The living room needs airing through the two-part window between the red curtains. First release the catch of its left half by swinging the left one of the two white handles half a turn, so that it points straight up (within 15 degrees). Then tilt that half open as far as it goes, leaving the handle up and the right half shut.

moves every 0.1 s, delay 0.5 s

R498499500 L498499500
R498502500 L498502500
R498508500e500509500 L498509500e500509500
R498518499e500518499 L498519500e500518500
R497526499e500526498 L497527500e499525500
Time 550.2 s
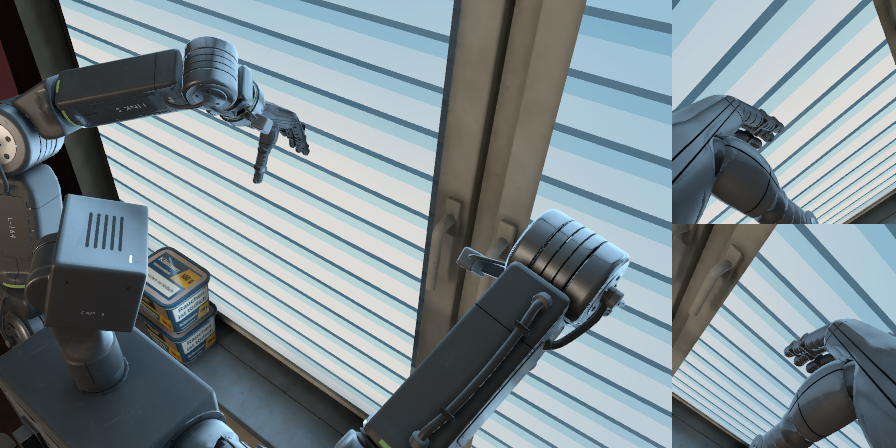C540 R555620354500600500564500577081t513490603i518589604m503590605r489590602l476588586e490614298 L478622439500600500436500423081t513510603i518411604m503411605r489410602l476412586e390600426

R497530500e500529497 L498531500e499527501
R498529500e500528498 L498529500e499527501
R498527500e500527499 L498527499e500527500
R498523500e500526501 L498523499e501526500
R498517500e501523504 L498518499e502525498
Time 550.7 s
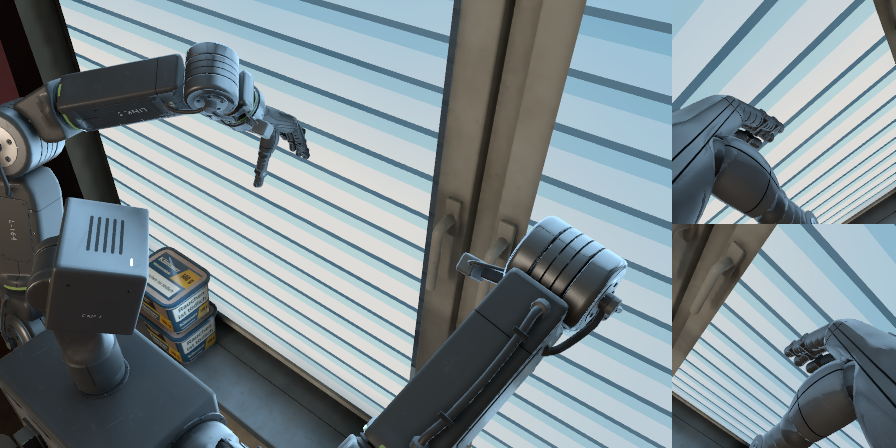C540 R555624354500600500564500577081t513490603i518589604m503590605r489590602l476588586e490619298 L478626439500600500436500423081t513510603i518411604m503411605r489410602l476412586e390605426

hold
L498503500
hold
hold
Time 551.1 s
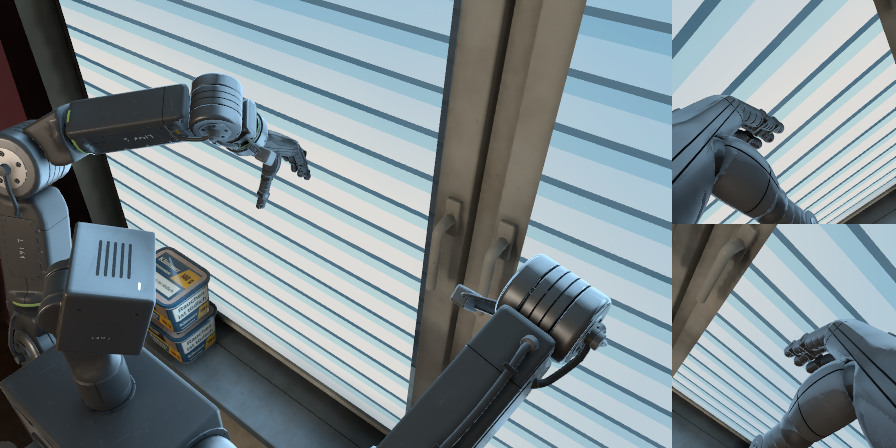C540 R555634354500600500564500577081t513490603i518589604m503590605r489590602l476588586e490628297 L478636439500600500436500423081t513510603i518411604m503411605r489410602l476412586e390614426

R493503507499497495500t500501501i500499501m500498500r500498500l500499501e499503494 L495507497497502501500
R488506515498495490500t500507501i500493501m500493500r500493500l500495503e499507489 L493516494494504502500
R482511526496491482500t500511501i500488501m500488500r500488500l500491504e501512484 L489527489489506504500
R476514535495488477500t500508501i500490500m500488500r500488500l501491504e504515483 L486535485486508505500
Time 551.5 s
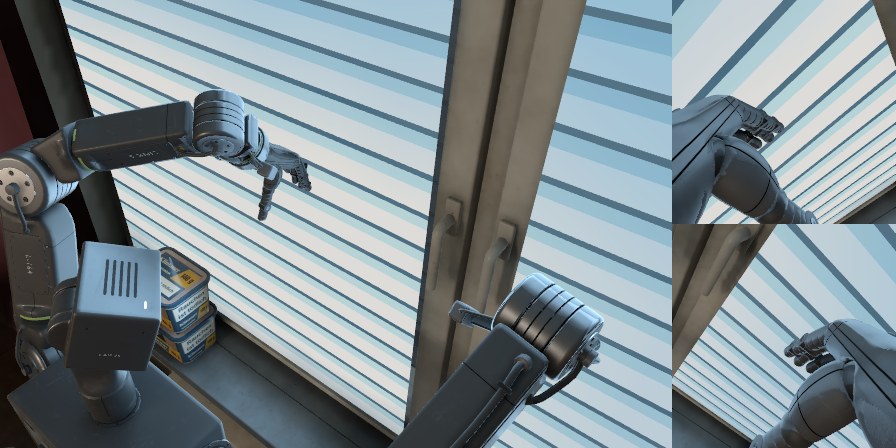C540 R555637354500600500564500577081t513490603i518589604m503590605r489590602l476588586e490631299 L478639439500600500436500423081t513510603i518411604m503411605r489410602l476412586e390618426

R472517542494485472500t500506500m500495500r500495500l501493503e509517484 L482539481483509506500
R470519546494483470500t500505500i500500499m500496500r500496500e515518488 L480540479482509506500
R469520548494482468500t500503500m500499500e517514494 L480536479483508506500
R469521548494482468500t500512500i500494500m500495499e517510500 L481530480486507505500
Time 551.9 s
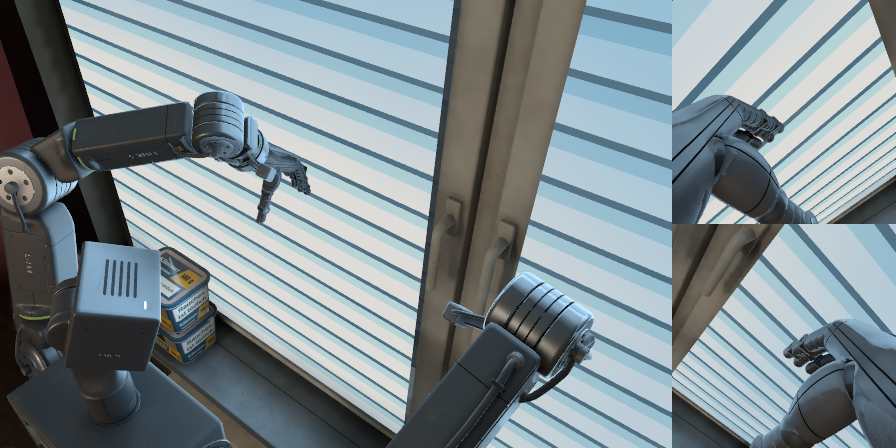C540 R554639357506600498561497579078t513494604i518583606m503585605r490585602l476585587e490633296 L477642438498600496435496425081t513510603i518411604m503411605r489410602l476412586e388618428

R469521548494482468500t500503500i500498500m500499500e517505506 L483523484489506504500
R469522547493482468500t500510500i500494500m500497500e514499511 L486516487491504503500
R469523547493482468500t500496500i500502500m500501501e513494517 L491509492
R470523548493482468500e513490523 L495504496497501501500
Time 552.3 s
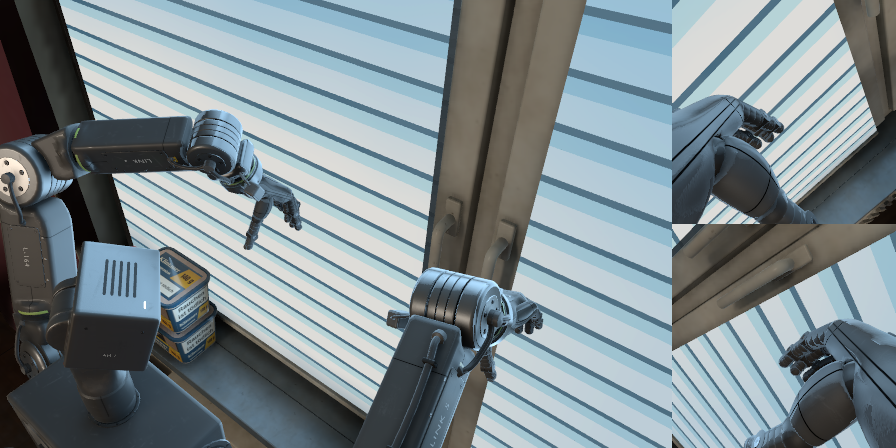C540 R547644371538592494544488589062t513502604i518576605m503577605r490576602l477577591e493638292 L471655431490597478428478434081t513510603i518411604m503411605r489410602l476412586e384621436

R471524548493482468500t500494500m500501500e519491530
R472524547493482468500e524493536
R474522543494483471500e524493539
R477520538495485474500e524496539
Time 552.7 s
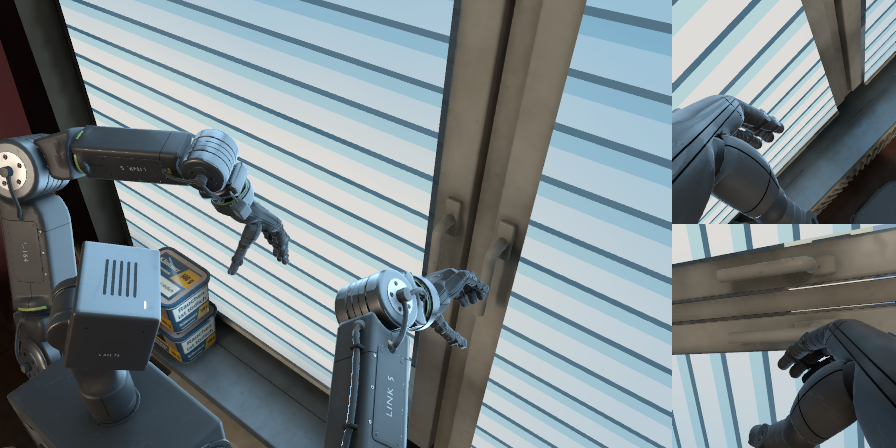C540 R539651388570571498519484597051t513510605i518572605m503574605r490575602l477576591e498638295 L466663425483593467426466442081t513510603i518411604m503411605r489410602l476412586e381623440

R481515530496488480500e522500534
R486512522497491485500e520504528
R491506513499494491500e514504517 L498499499
Re508503509
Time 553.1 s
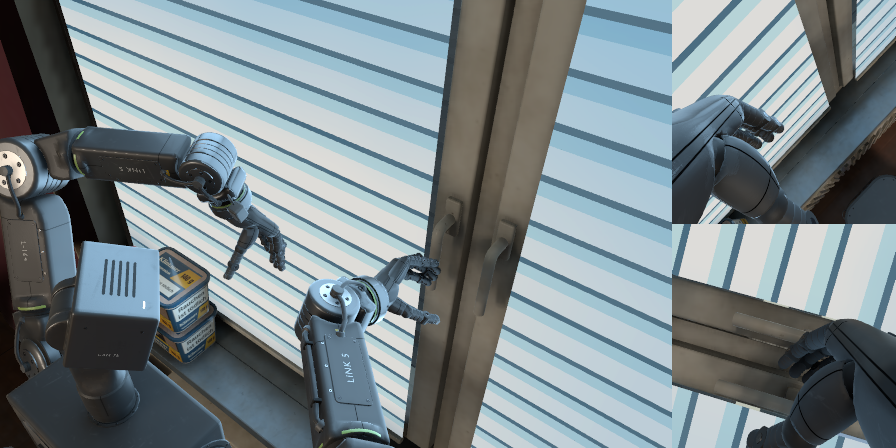C540 R530658405591541509495491599057t513505605i518575605m503574605r490575602l477576591e504635306 L466664425483592466426465443081t513510603i518411604m503411605r489410602l476412586e381623441

R498501501500499498500
R499500499
hold
hold
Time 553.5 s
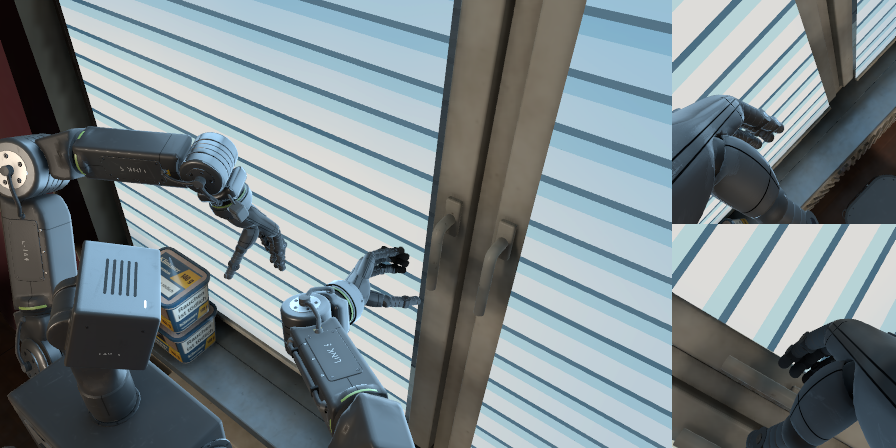C540 R525662415596520520480499598058t513504605i518575605m503574605r490575602l477576591e511635315 L466664425483592466426465443081t513510603i518411604m503411605r489410602l476412586e381623440

hold
hold
R498499499 L498499499
hold
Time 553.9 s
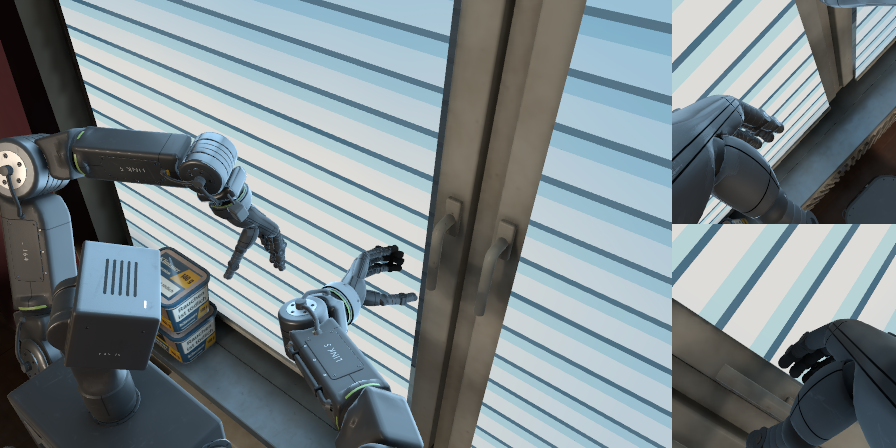C540 R524663416596517521479500598058t513504605i518575605m503574605r490575602l477576591e511635316 L466663425483592466426465443081t513510603i518411604m503411605r489410602l476412586e381623441

L497499499
R498499499
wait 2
R505501505t500502500i500498500m500497500r500497500l500497500
R512503512t500504500i500495500m500495500r500495500l500495500
R520506518m500495500l500495500
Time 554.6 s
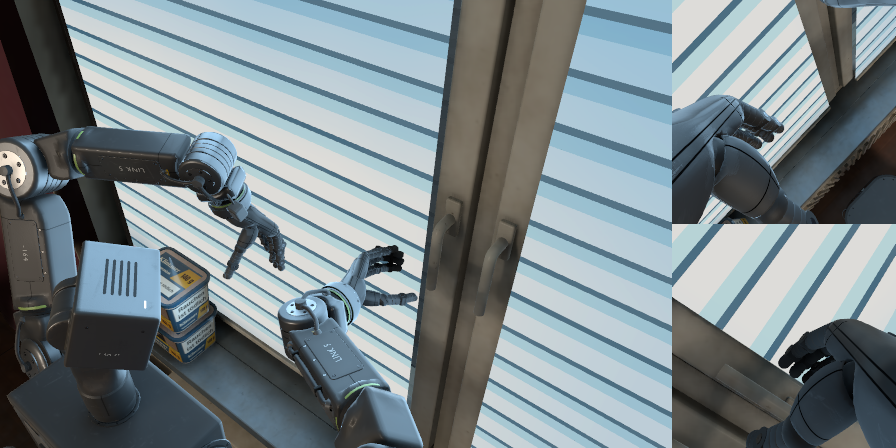C540 R524663416596517521479500598058t513504605i518575605m503574605r490575602l477576591e511635316 L465663425483592466426465443081t513510603i518411604m503411605r489410602l476412586e381623441

R525507520t500504500i500495500m500495500r500495500l499495500
R526507517t500504500i500495500m500495500r500495500l500494500 L499500500
R525505513i500495500m500495500r500495500l500494500
R519503508t500504500i500495500m500495500r500495500l500494500
R514501504t500504500i500495500m500495500r500495500l500494500
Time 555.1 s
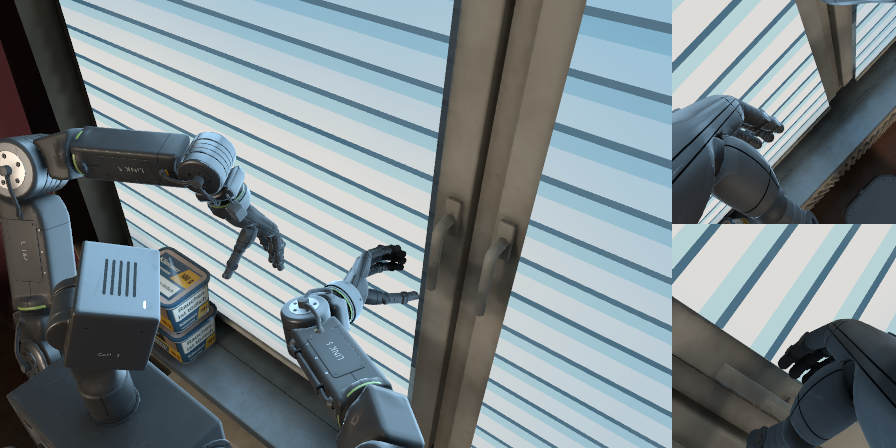C540 R527663418596517521479500598052t513507605i518572605m503571605r490572602l477572592e513635319 L465663425483592466426465443081t513510603i518411604m503411605r489410602l476412586e381623441

Rt500504500i500495500m500495500r500495500l500494500
Rt500504500i500495500m500495500r500495500l500495500
Rt500505500i500494500m500495500r500495500l500495500
R499500500t500505500i500495500m500495500r500495500l500495500
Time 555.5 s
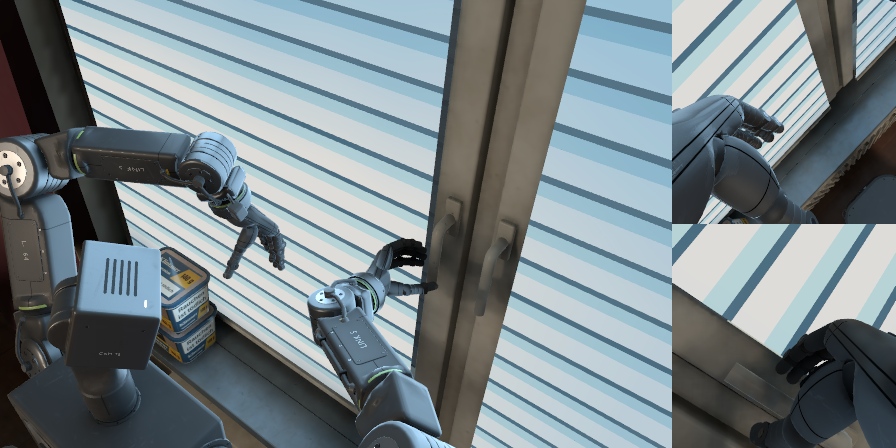C540 R536666424596517521479500598042t513511605i518566605m503565605r490566602l477565591e517637322 L465664425482592466426465443081t513510603i518411604m503411605r489410602l476412586e381623441

Rt500505500i500494500m500495500r500495500l500495500
Rt500505500i500494500m500495500r500495500l500495500
Rt500506500i500494500m500495500r500495500l500501500
Rt500506500i500494500m500495500r500495500l500501500
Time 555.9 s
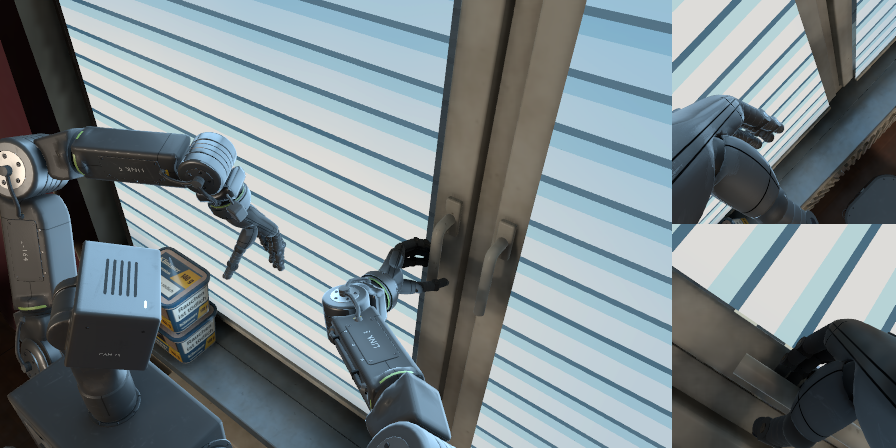C540 R539666425596517521479500598032t513515605i517560605m503559605r490560602l477559592e517638322 L465663425483592466426465443081t513510603i518411604m503411605r489410602l476412586e381623441

Rt500506500i500497500m500495500r500495500
Rt500506500i500499500m500495500r500495500
Rt500506500i500499499
Rt500506499m500500499r500500499
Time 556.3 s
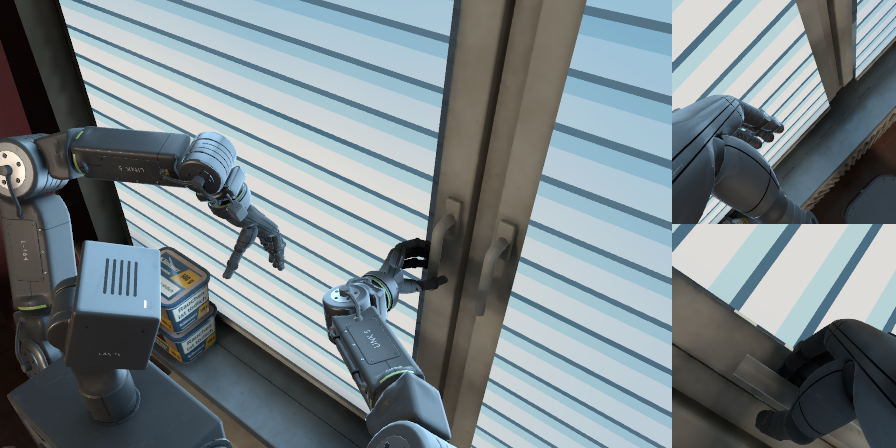C540 R539666425596517521479500598020t513521605i517553606m503553605r490554602l476554592e518638322 L465663425483592466426465443081t513510603i518411604m503411605r489410602l476412586e381623441

Rt500502499i500496499m500498499r500498499
R497498499501500502500t501514495i500489497m500494498r500497499l500499500
R494498502504500505500t503525489i499483494m500490496r501496498
R491497504508500509500t504531483i499479491m501489494r501494498l501498500
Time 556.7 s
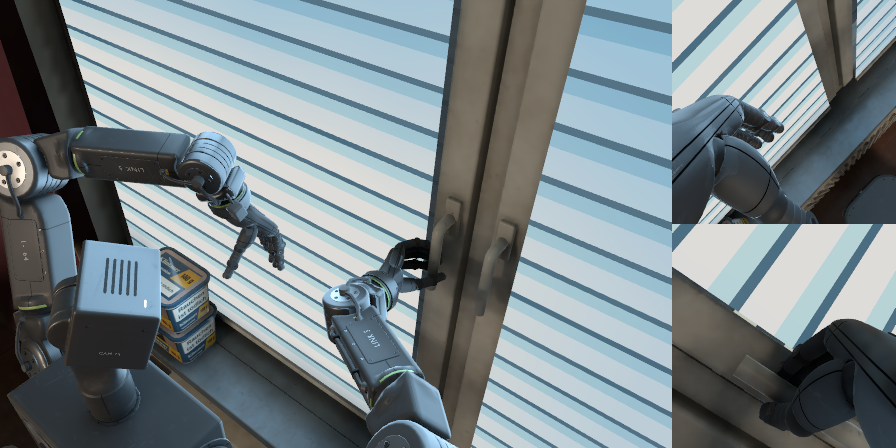C540 R539666425596517521479500598010t513528605i518551606m503549606r489549603l477555592e518638322 L465663425483592466426465443081t513510603i518411604m503411605r489410602l476412586e381623441

R486496507511499514500t504531483i498482492m501492495
R482494509514499517500m501492496r500496499l500498500
R479492511515499519500i500482492m500493497
R478492511516500519500r500497499l500498499
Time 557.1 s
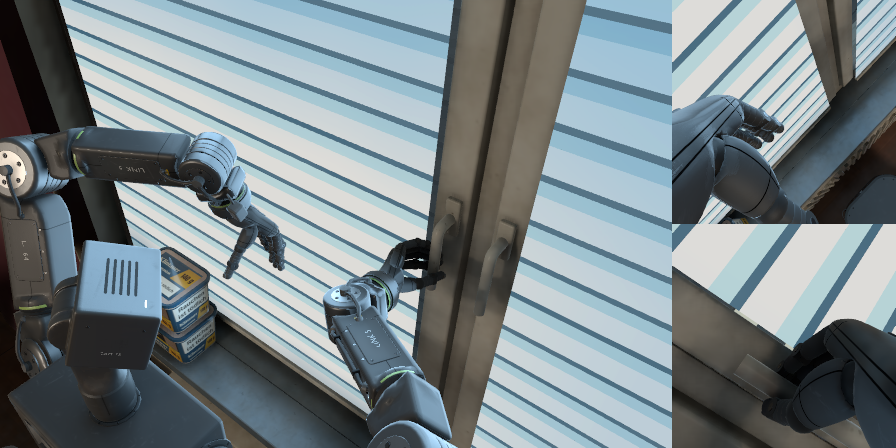C540 R539666425596518521479499598006t513531604i518550606m503547606r489549602l477555592e518638322 L465663425482592466426465443081t513510603i518411604m503411605r489410602l476412586e381623441

R478491511516500519500l500497499
R480488510516500519500
R481486509516499519500t503526486r501496499l501498500
R483485508517499520500
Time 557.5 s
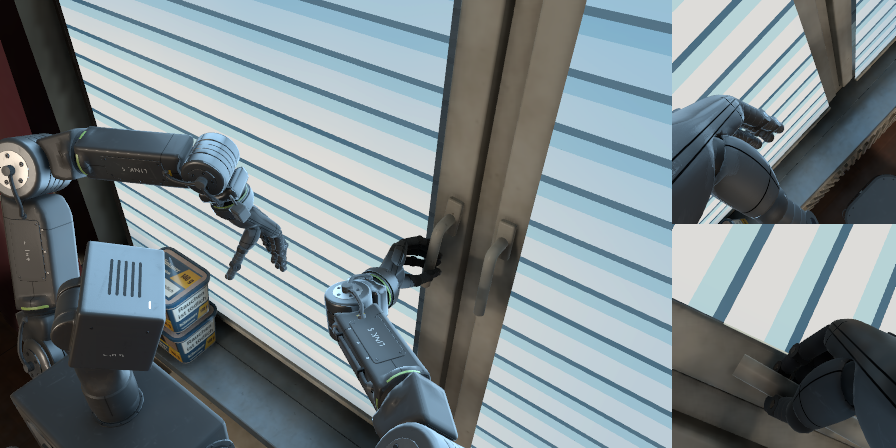C540 R537666427592530524480483597000t514533604i523548605m504544604r490546601l477554592e519639324 L466664425482592466426465443081t513510603i518411604m503411605r489410602l476412586e380623441

R484484507517500520500i503481491l502498500
R484483506517500519500
R485481506517500519500e506506505
R486480505517500519500e507507504
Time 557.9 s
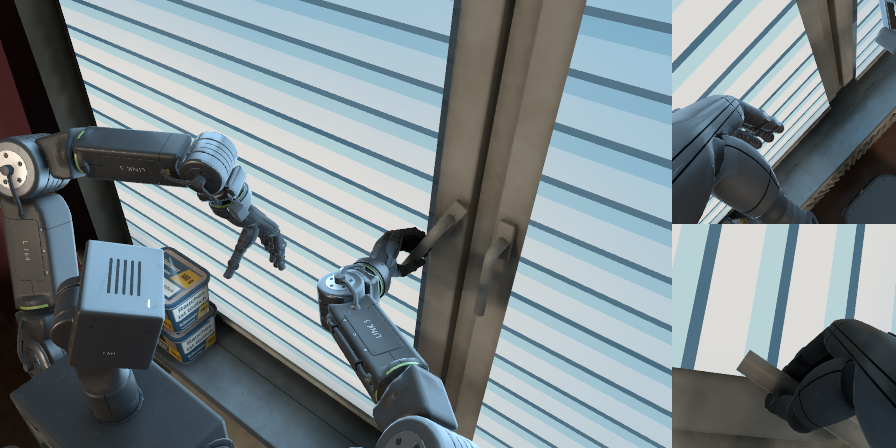C540 R532664432584545531486463592000t514535603i514548605m504544604r489546602l476553591e521640326 L466664425482592466426465443081t513510603i518411604m503411605r489410602l476412586e380623441

R487480504517500520500
R488479503517500519500
R489478502517500519500t501526487m500495498r500496498l501497499
R491478501517500519500
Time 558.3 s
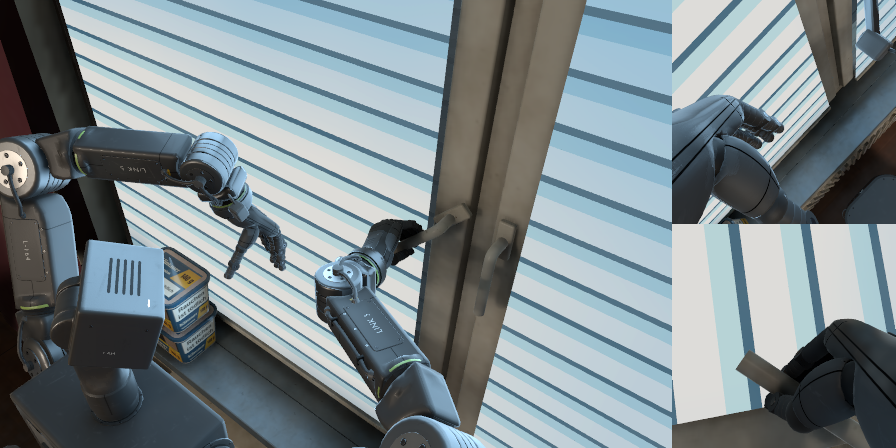C540 R528661435572556540497444583000t514534603i515548605m504544604r490545602l477553592e522642327 L466663425482592466426465443081t513510603i518411604m503411605r489410602l476412586e380623440

R492477500517500520500
R493477499517500520500
R494477498516500519500
R496477497516500519500
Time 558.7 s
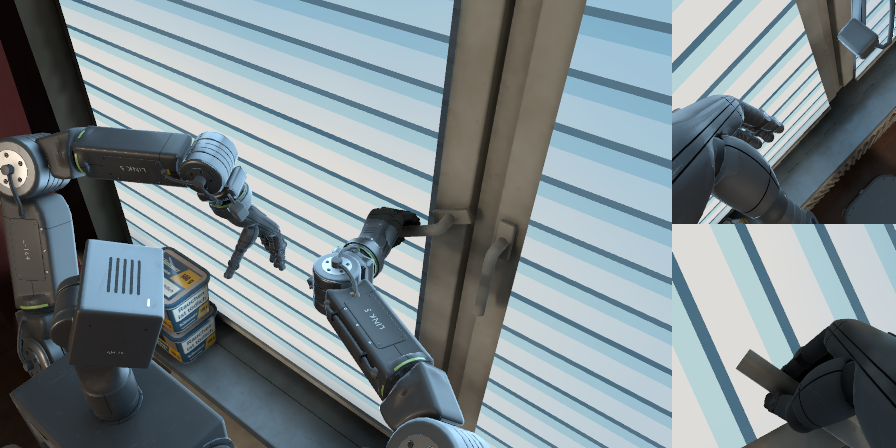C540 R524656438559562552511431571000t514534603i515548605m504543604r490545602l477553592e524644327 L466664425482592466426465443081t513510603i518411604m503411605r489410602l476412586e380623440

R497477496516500519500
R498477495517501520500
R499477494517501520500
R500477493517501520500
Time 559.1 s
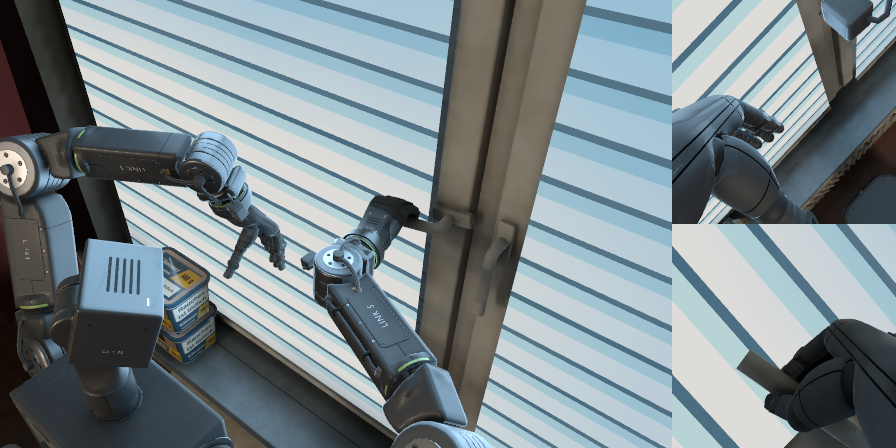C540 R522650440544563563528423557000t513534603i515547605m503543604r490544602l476552592e525645327 L466664425482592466426465443081t513510603i518411604m503411605r489410602l476412586e380623440

R501478492517500519500e506509499
R503478491517500519500e507510499
R504479490516500519500e506510499
R505480489516501520500
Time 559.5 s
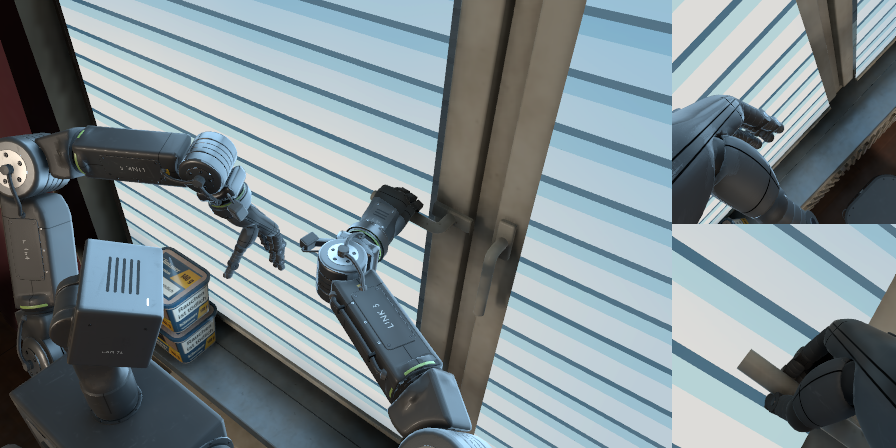C540 R522643440530559575546422543000t513534603i515547605m503543604r490544601l476552592e526647327 L466664425482592466426465443081t513510603i518411604m503411605r489410602l476412586e380623440

R506481489516501520500t501526486m501496498r500497499
R507481488517501520500
R508482487517501520500
R509484486516501520500
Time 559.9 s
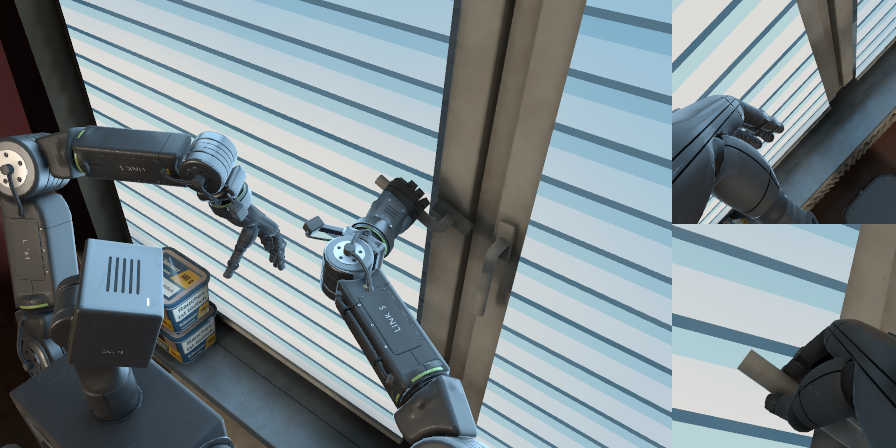C540 R523637439518549585563428529000t513534603i515547604m503543604r490544601l476552591e528650326 L466664425482592466426465443081t513510603i518411604m503411605r489410602l476412586e380623440

R509485486516501519500
R510486485516501519500
R511487484516500519500
R512488484516500520500
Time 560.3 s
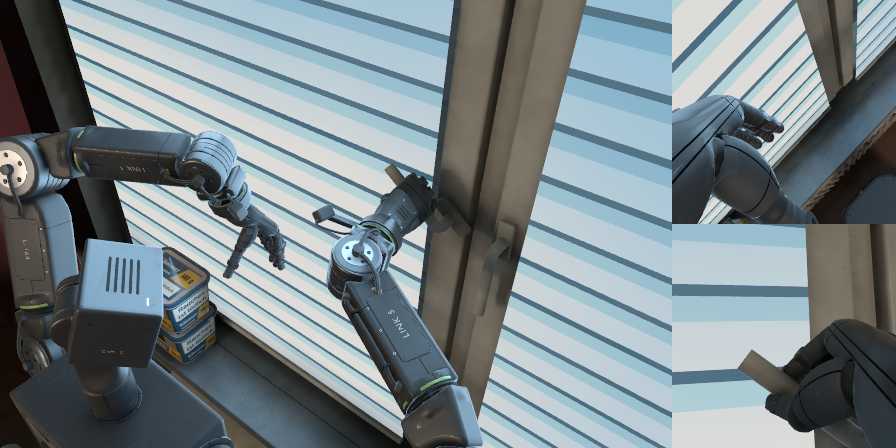C540 R525631437509536593578440516000t513534603i515547604m504543604r489544602l476552591e530653325 L465664425483592466426465443081t513510603i518411604m503411605r489410602l476412586e380623440

R513489483516500520500
R513491483516501520500
R513493483516501520500e505512497
R513494483516501519500
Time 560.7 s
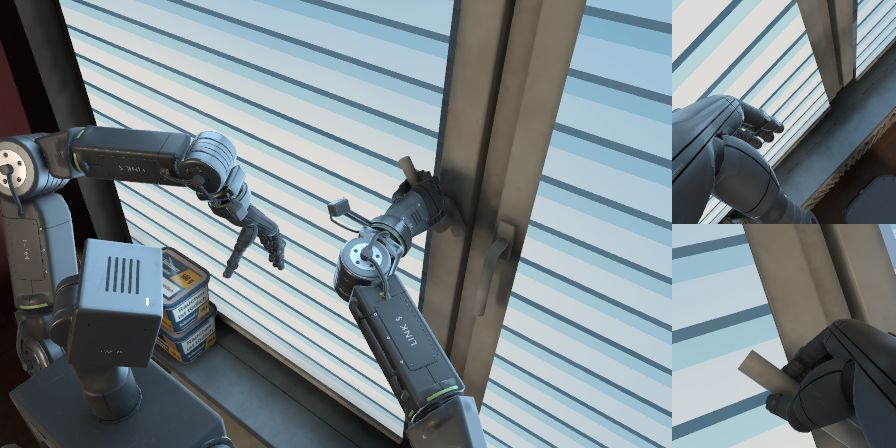C540 R529627434503519598590457506000t512534603i515547604m504543604r489544602l476552592e531656323 L465664425483592465426465443081t513510603i518411604m503411605r489410602l476412586e380623440

R512495484514501517500
R510496485512501514500t501525487m500497498l501497499
R508497487509500511500
R505497489506500508500
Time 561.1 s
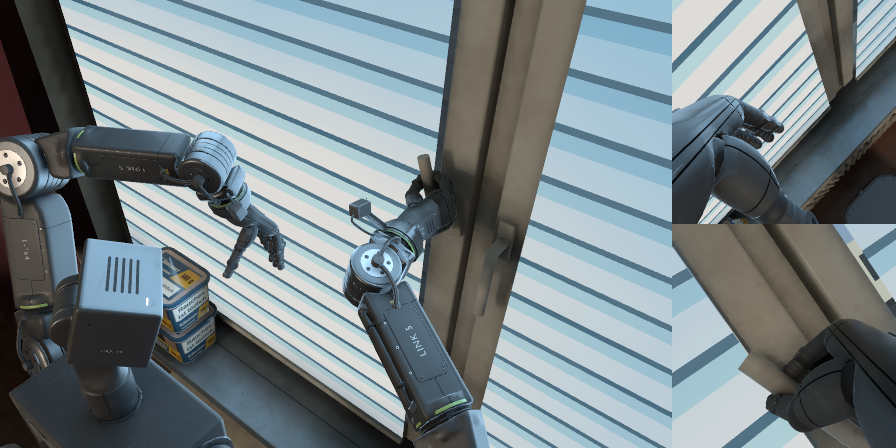C540 R533624431500501600597477500000t512534603i515547604m504543604r489544602l476552592e532659321 L465664425483592465426465443081t513510603i518411604m503411605r489410602l476412586e380623440

hold
hold
hold
hold
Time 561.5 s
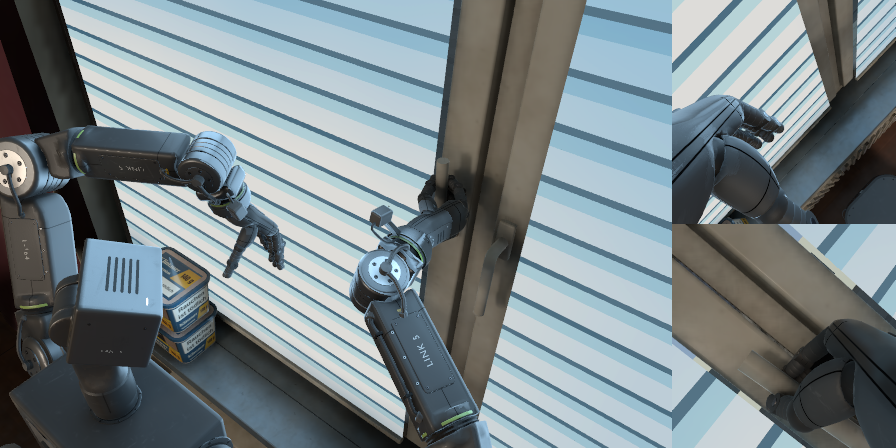C540 R537623428502486599600496498000t512534603i515547604m504543604r489544602l475552591e533662320 L465664425483592465426465443081t513510603i518411604m503411605r489410602l476412586e380623440

R499498488501501500500
R495499484502501499500
R490499478503500499500
R485500472503500498500
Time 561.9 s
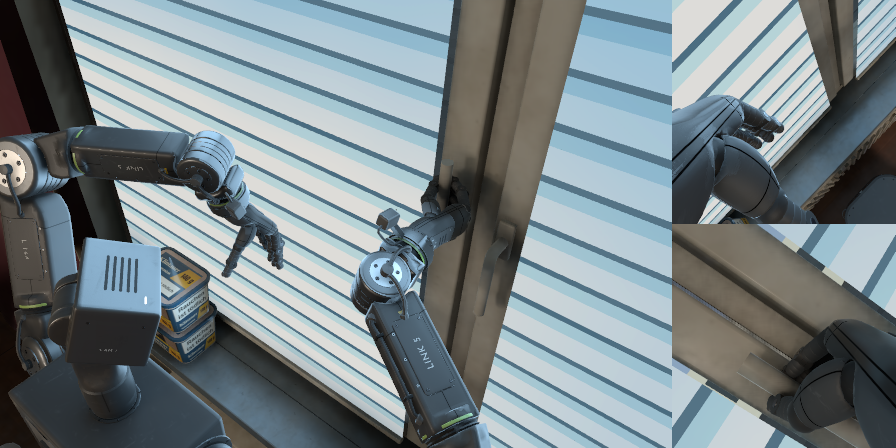C540 R537623427502482598600501498000t511534603i515547604m504543604r489545602l475553591e533662320 L465664426483592465426465443081t513510603i518411604m503411605r489410602l476412586e380623440

R481500466503500498500t505527484i502482492m500493496r501495498l502498500
R478501462504501498500
R477501461504501498500
R481502465504501498500
R486502472503500498500
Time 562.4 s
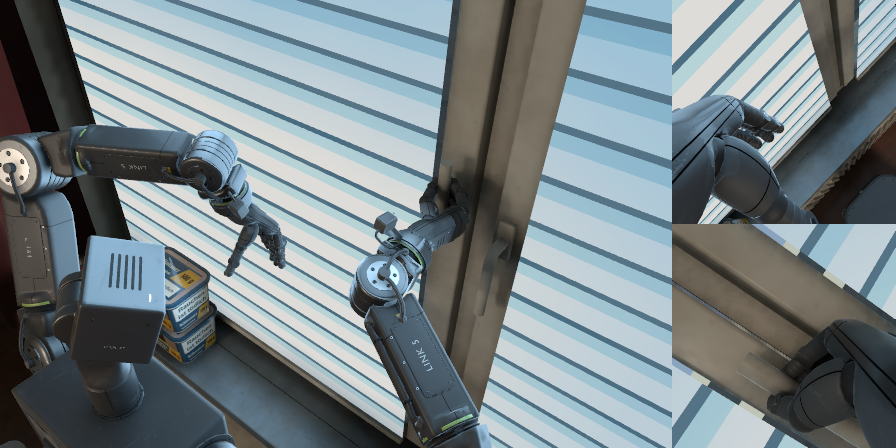C540 R536623426502480598600500498000t512535603i515549605m504545605r489546602l476554592e533663318 L466664427482592465426464443081t513510603i518411604m503411605r489410602l476412586e380623440

R492501479t506528485i502484494m501496498r501497499l501498500
R497501486502500500500
R501501489t507528484i502488495m501497498
Rr500498499l500498500
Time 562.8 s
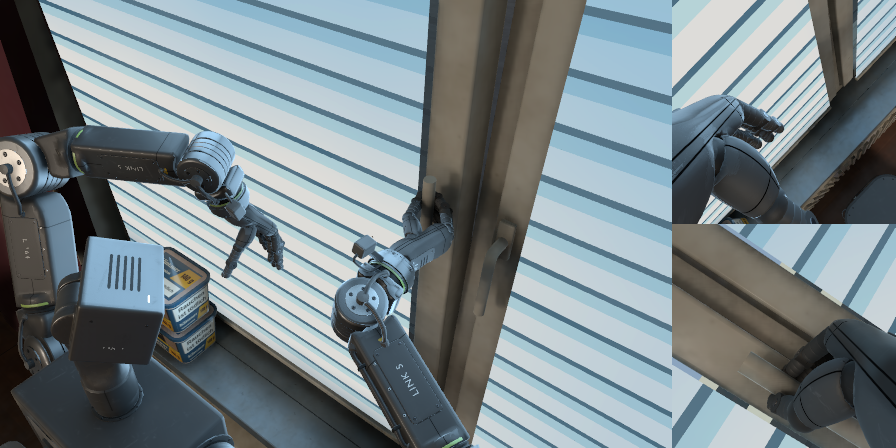C540 R528624416502476597600496497000t511535602i514547604m503543604r489544602l476553592e532666312 L464663425483592466425465443081t513510603i518411604m503411605r489410602l476412586e380623440

R501500489i501487494
R501499489m500496498
R501498489501500499500
hold
